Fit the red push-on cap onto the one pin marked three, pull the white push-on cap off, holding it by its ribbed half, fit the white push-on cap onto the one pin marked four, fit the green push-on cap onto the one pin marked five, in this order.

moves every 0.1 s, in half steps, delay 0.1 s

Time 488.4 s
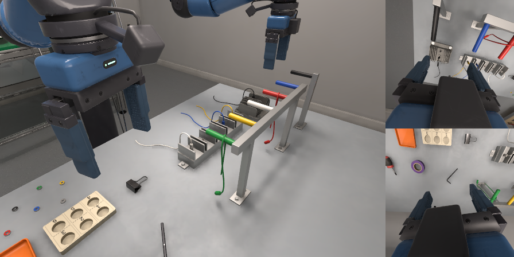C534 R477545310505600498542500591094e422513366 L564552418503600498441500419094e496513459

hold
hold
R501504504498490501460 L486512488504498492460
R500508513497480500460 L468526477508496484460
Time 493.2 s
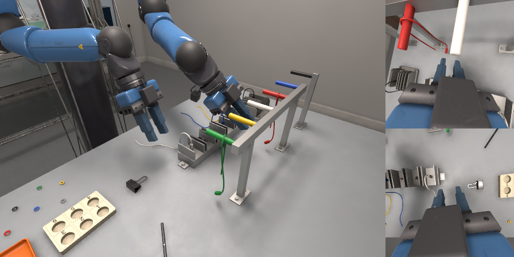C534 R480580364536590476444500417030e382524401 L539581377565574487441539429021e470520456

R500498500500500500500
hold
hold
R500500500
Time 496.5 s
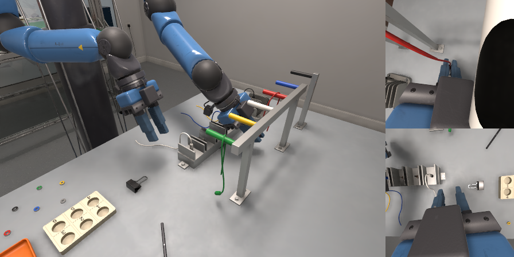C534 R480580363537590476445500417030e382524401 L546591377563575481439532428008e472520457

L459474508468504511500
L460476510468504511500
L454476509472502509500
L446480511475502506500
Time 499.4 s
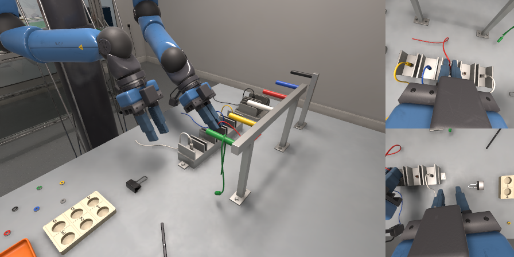C534 R480580364537590476444500417030e382524401 L520588384552573455435500424008e459524481

L492510506514500515500
L490510507510500513500
L489510508507500510500
L490508510
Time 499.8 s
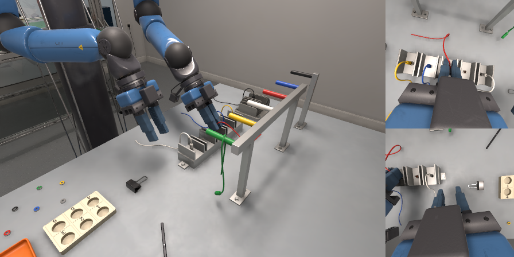C534 R481580364537590476444500417030e382524401 L519589384546580461435500424008e460524479

L492506509504500505500
L494506505
hold
hold
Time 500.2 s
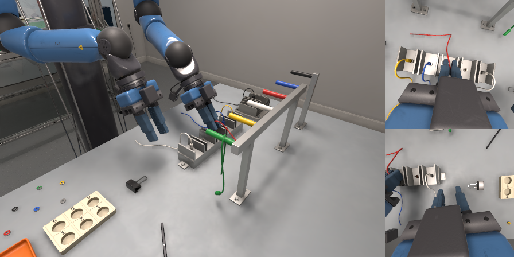C534 R480580364537590476444500417030e382524401 L518590385545581462435500424008e460524479

hold
hold
L498508501507500510500
L500514500514500515500
L502518499506500508500
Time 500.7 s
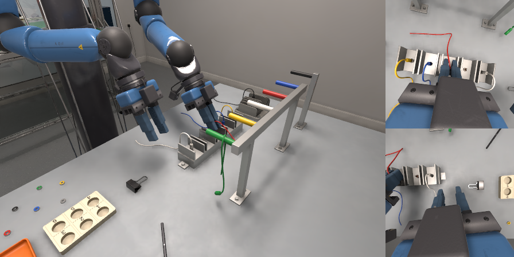C534 R480580364537590476444500417030e382524401 L518590385541585466435500424008e461524476

L500520500499500498500
L501520502501500502500
L500520503507500510500
L500518500510500513500
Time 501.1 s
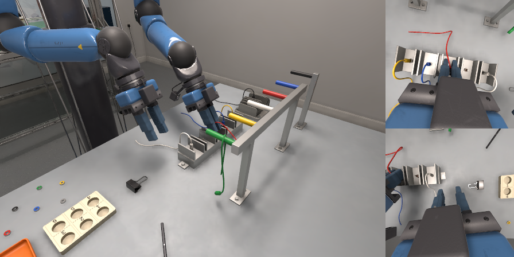C534 R480580364537590476444500417030e382524401 L519591385540585466435500424008e462524475

L500518500510500510500
L501516502501500502500
L500516503494500492500
L500516503492500489500
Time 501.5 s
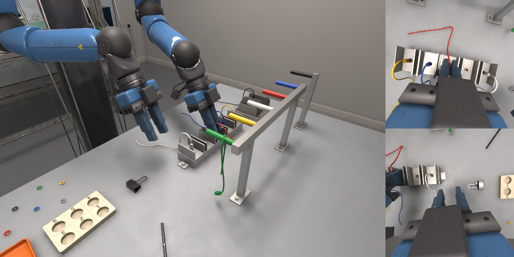C534 R480580364537590476444500417030e382524401 L519592385540586467435500424008e462524474

L498510501494500492500
L498504501
L498498501502502503500
L498496501
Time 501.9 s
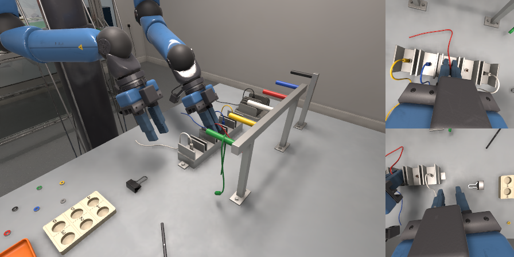C534 R481580363537590476444500417030e382524401 L519592385542584465435500424008e461524476

L498496501501500502500
hold
hold
hold
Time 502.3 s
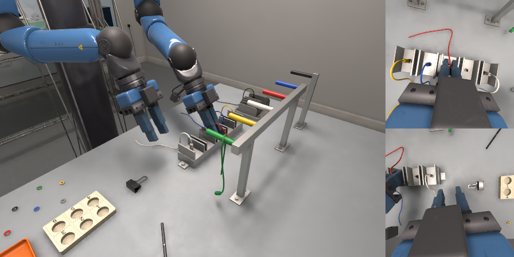C534 R480580363537590476444500417030e382524401 L519592385541584465435500424008e461524476

hold
L498498501
L498500501
hold
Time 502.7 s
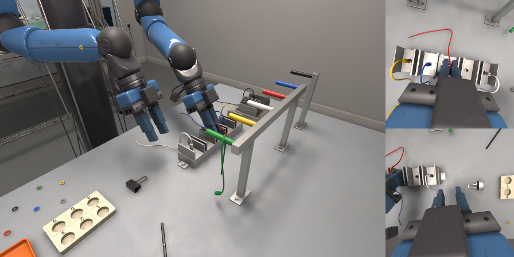C534 R480580364537590476444500417030e382524401 L519592385541584465435500424008e461524476

hold
hold
R500500500500500500482 L498500501500500500510
L498500501500500500504
hold
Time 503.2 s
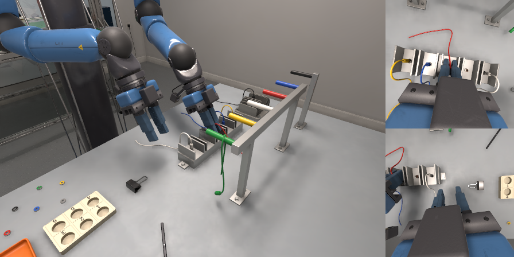C534 R480580364537590476444500417029e382524401 L519592385541584465435500424008e461524476

hold
L498500501
hold
L495490504
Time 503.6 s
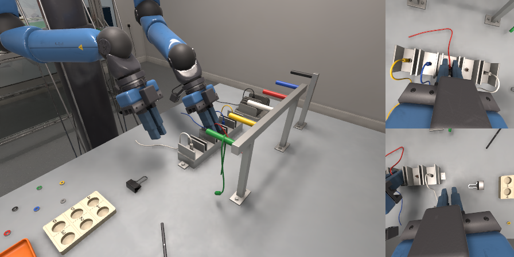C534 R480580364537590476444500417012e382524401 L518593385541584465435500424012e461524476

L487472512
L478456521
L474446529
R514498505499502498500 L475446544501504502500
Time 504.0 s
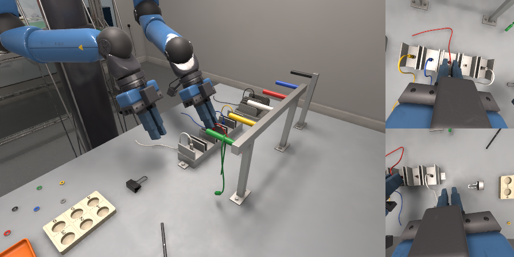C534 R480580363537590476444500417012e382524401 L515585388541584465435500424012e458524483

R539496509498508497500 L479454563504508505500
R562494513496512495500 L485464576506510505500
R579492519495512494500 L488470584506512505500
R574500515496512495500 L490472587505514504500
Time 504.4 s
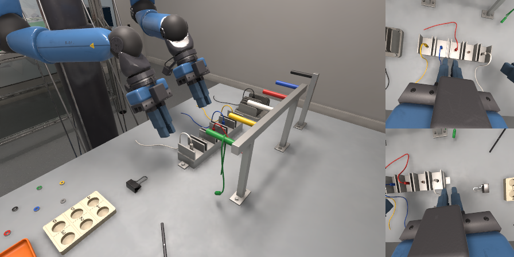C534 R490580366538588471439500421012e392524398 L510576403536586465430500428012e451523496

R555514507498508497500 L489472586505514504500
R534524499498504497500 L489476573505512504500
R518532494 L492482553505508504500
R507526492 L496490531
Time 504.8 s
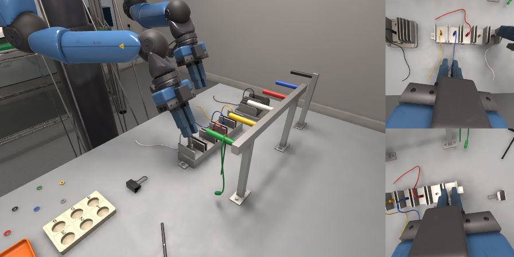C534 R502583367538586467435500424012e401524397 L508570420530589465424500436012e441520504

R502512496
R502502499 L501500502500500500500
hold
hold
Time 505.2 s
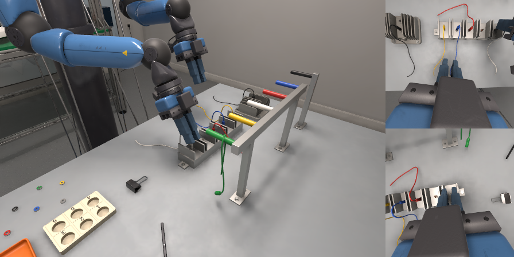C534 R502586366538586467435500424012e402524397 L508569423529589465423500436012e440520505

hold
hold
R500506500
R500512500
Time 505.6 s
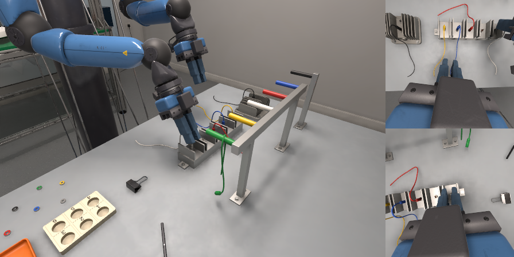C534 R502586366538586467435500424012e402524397 L508569423529589465423500436012e440520505

R500512500
R500512500
R500512500
R497512500
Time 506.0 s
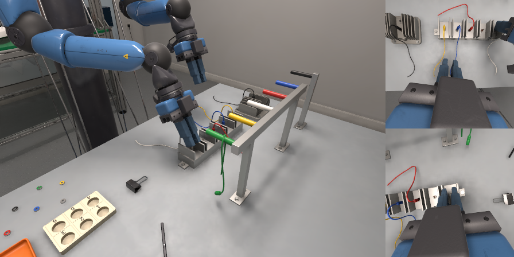C534 R502589366538586467435500424012e402524397 L508569423529589465423500436012e440520505

hold
hold
R500500500
hold
R500500500500500500488
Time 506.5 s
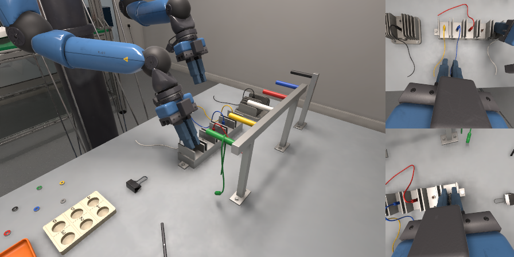C534 R502591366538586467435500424012e402524397 L508569423529589465423500436012e440520505

hold
hold
hold
hold
hold
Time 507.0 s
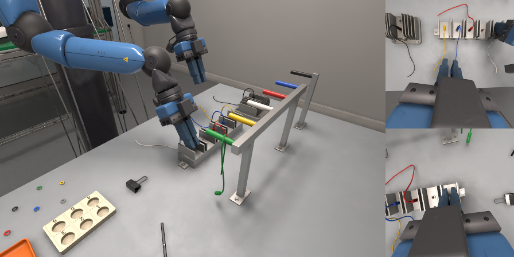C534 R502591366538586467435500424008e402524397 L508569423529589465423500436012e440520505

R500498500
R500496500
R500494500
R500492500
R500488500
R500486500
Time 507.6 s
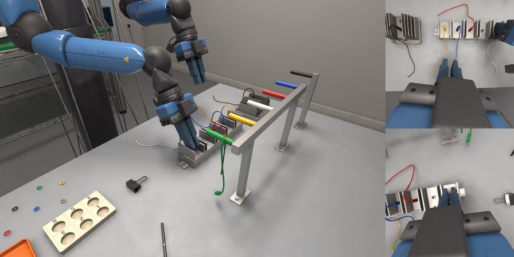C534 R502590366538587468435500424008e402524397 L508569423529589465423500436012e440520505

R500486500
R500486500
R501482502
R502474503
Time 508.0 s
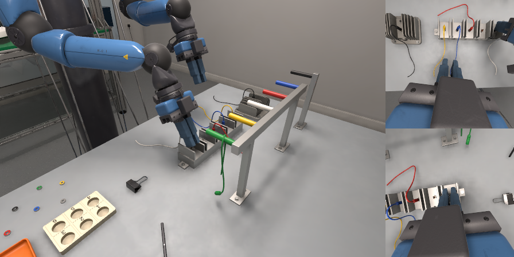C534 R502587366538586467435500424008e402524397 L508569423529589465423500436012e440520505

R503472508
R517480522
R529492536
R531500539
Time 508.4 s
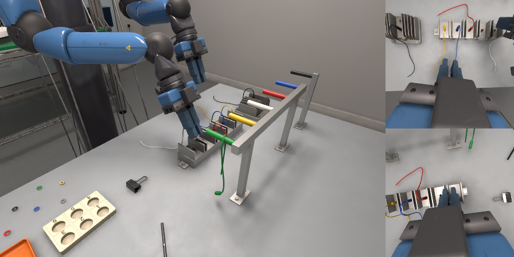C534 R506583370538586467435500424008e404523397 L508569423529589465423500436012e440520505

R527506537
R517514522
R506520508
R498516501
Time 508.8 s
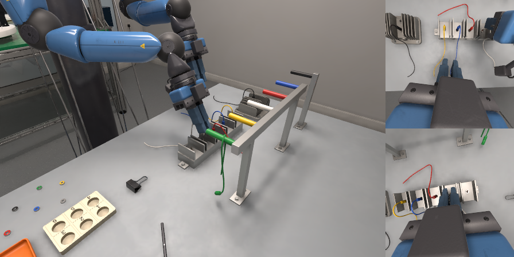C534 R510586375538586467435500424008e409523398 L508569423529589465423500436012e440520505

hold
hold
hold
hold
R501504502
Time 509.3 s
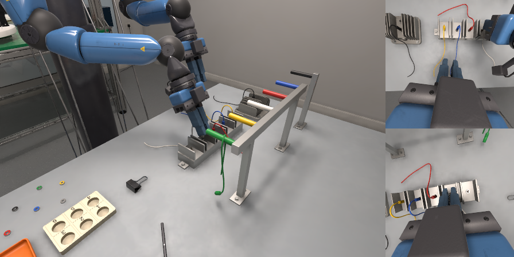C534 R510587375538586467435500424008e409523398 L508569423529589465423500436012e440520505

R501508502
R500508500499500498500
R500506500498500497500
R500510500496500495500
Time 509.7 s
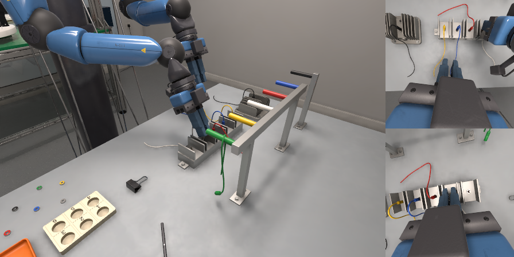C534 R510588375539586467435500424008e409523398 L508569423529589465423500436012e440520505

R498514501495500494500
R498516501496500495500 L500500500
R500518500499500498500
R500522500502500503500
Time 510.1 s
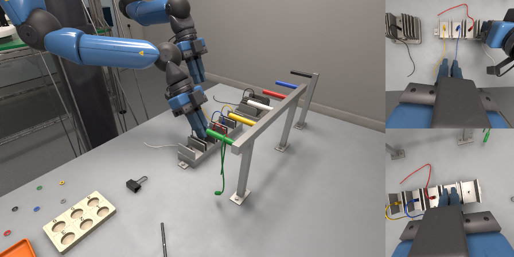C534 R510589375543583463435500424008e408523398 L508569423529589465423500436012e440520505

R500522500509500508500
R500522500511500512500
R500518500507500510500
R500518500500500500500
